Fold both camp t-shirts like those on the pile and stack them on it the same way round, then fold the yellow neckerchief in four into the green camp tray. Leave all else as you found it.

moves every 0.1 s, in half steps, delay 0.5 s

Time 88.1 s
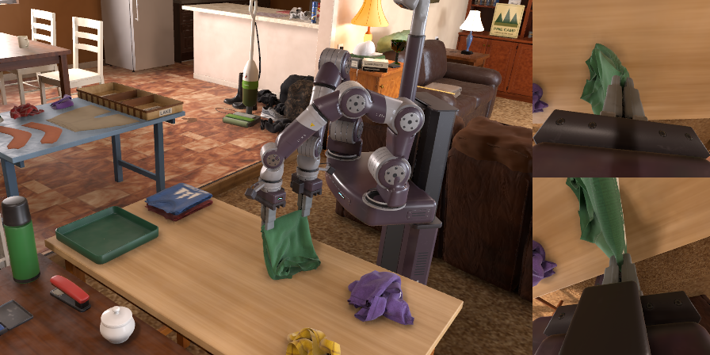C524 R539691614500600500436500577008e558579650 L511693590499600500436499577007e565591596

hold
L502498502
hold
R502494502 L502494502
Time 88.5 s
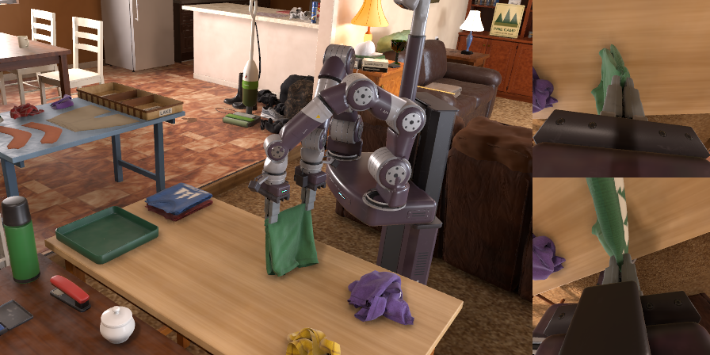C524 R541686611500600500436500577008e560577652 L513687588500600500436499577007e567587595

R502482502e500484500 L502482502e498482500
R502466500e500466498 L502466502e498464500
R502454500e500456500 L502452502e500454500
R502446502e503454507 L502444500e504452501
R502450502e503456505 L502450500e504458501
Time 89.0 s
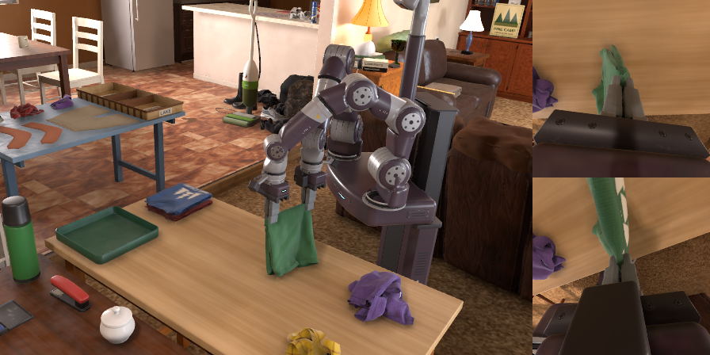C524 R540686611500600500436500577008e560577652 L513687588500600500436500577007e567587595

R502456502e500458502 L502458502e500460500
R502458502e500460500 L502458502e500460500
R502460502e500460500 L502458502e500460500
R502462502e500460498 L502460502e500460500
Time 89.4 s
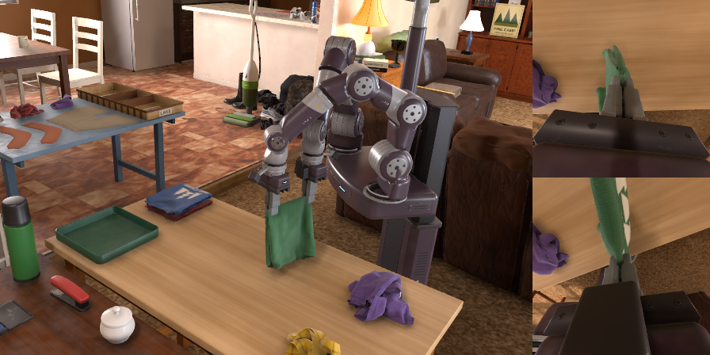C524 R540678611500600500436500577008e560571652 L513679588500600500436500577007e567581595

R502462502e498460498 L502462502e498460500
R502470500e497464493 L502470502e494464499
R502484500e497478493 L502484502e496478499
hold
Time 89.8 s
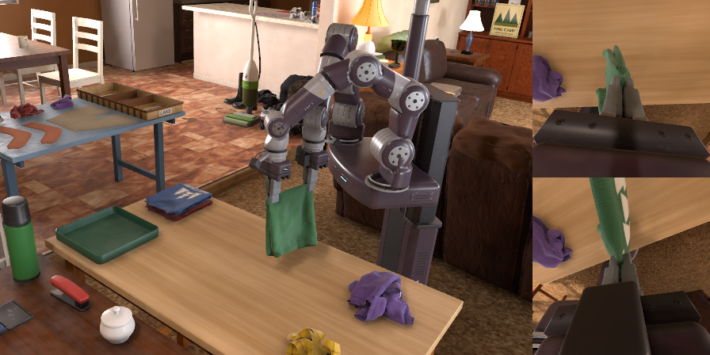C524 R540668611500600500436500577008e561561653 L513669588500600500436500577007e568571595

hold
hold
hold
hold
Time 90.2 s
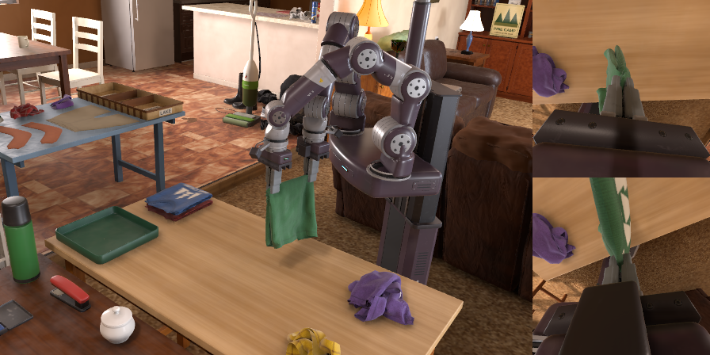C524 R540661611500600500436500577008e560553652 L513662588500600500436500577007e567563595

hold
R485496515500490500500 L493496505500488500500
R466496528500478500500e492498509 L484494507500478500500e482494501
R459496533500474500500 L482494509500474500500e479492502
R457496535500474500500e488498508 L482496511500474500500e479492502
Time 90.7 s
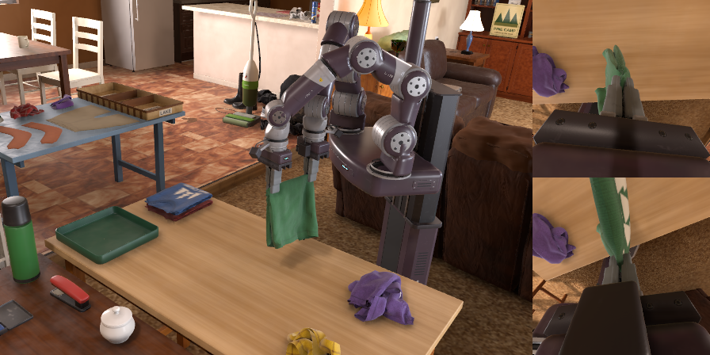C524 R540661611500600500436500577008e560552652 L513663588500600500436500577007e567562595

R457496533500474502500e480498519 L483496513500474502500
R459496533500474502500 L483496513500474502500
R459496531500474502500 L484496511500474500500
R458498531500476500500 L485498513500474500500
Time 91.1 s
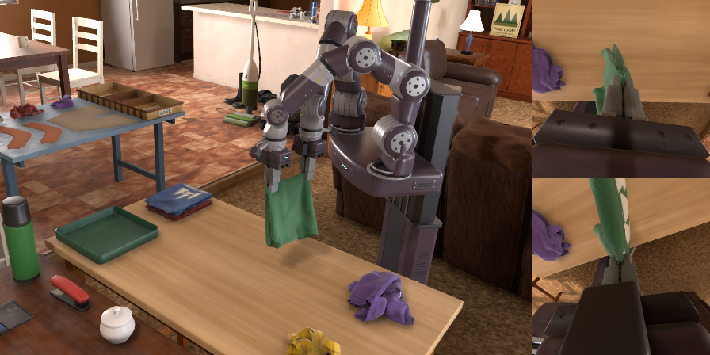C524 R537661614500600500430500571008e558552653 L511662588500600500430500571007e565562595

R456500530502476500500 L483498515500474502500
R456498530502474502500 L483498517500474502500
R454498530500474502500 L484498517500474500500
R452498529500474500500 L484496517500476500500
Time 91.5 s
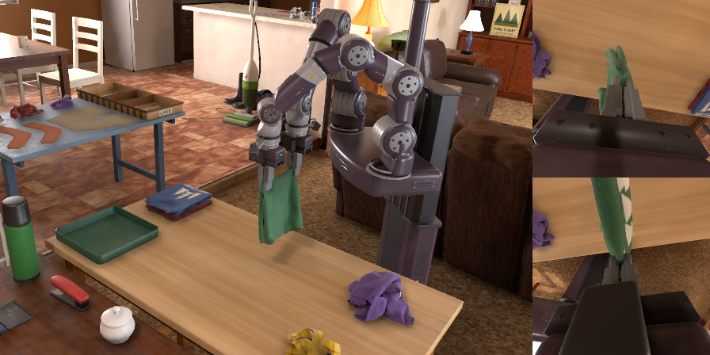C524 R527660621500600500417500556008e554551657 L507662590500600500417500556007e561561596

R452498528502474500500 L484498517500476500500
R452498526502474502500 L483498517502474502500
R452498526500474502500 L484498517502474502500
R455500524500474502500 L486498520500474500500
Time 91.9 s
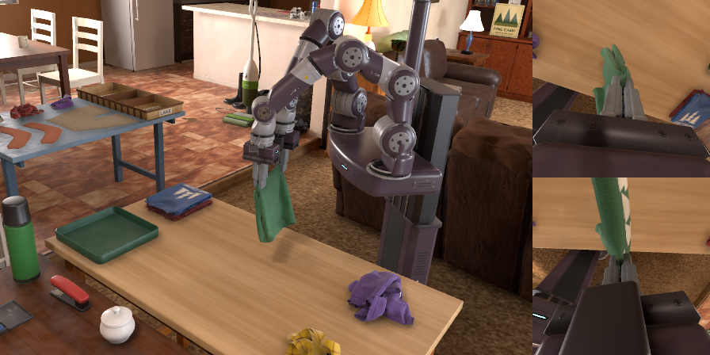C524 R517660627500600500408500539008e549552660 L502662593500600500408500538007e558563597

R455500524500476502500 L486498520500474500500
R455498524502476502500 L486498520500474502500
R455498522502474502500e487506506 L488498522500474500500e482498509
R455498520500474502500 L488498522500474500500
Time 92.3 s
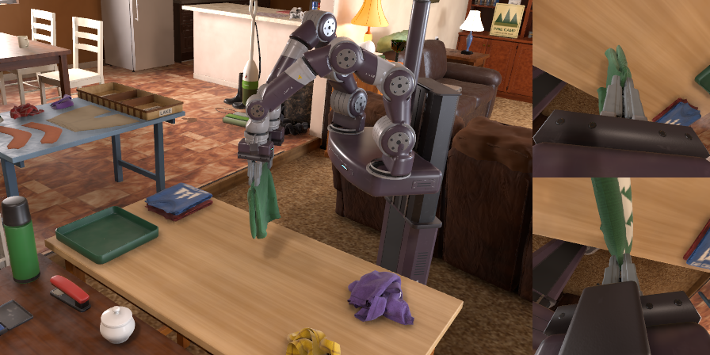C524 R506660633501600500402501520008e543553662 L498662597500600500402500520007e555564598

R454498518500474500500 L488498522502474502500
R458498516500476500500 L490498522502476502500
R475498512500486502500 L495498513500486500500
L501498504
